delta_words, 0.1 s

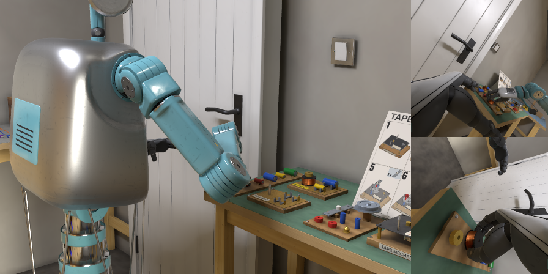R 120 488 1568, 54 82 19, -33 0 94, 38, tips 15 20 124, 24 73 125, 6 73 125. L -117 441 1693, 50 14 -85, -86 20 -47, 96, tips 15 12 123, 21 -106 124, 4 -106 125. Base. Camera 1342, 0 22 98, 100 0 0

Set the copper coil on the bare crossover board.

R right 6 up 27 near 9 cw 1 close 15t501518496i499490498m500490497 L right 0
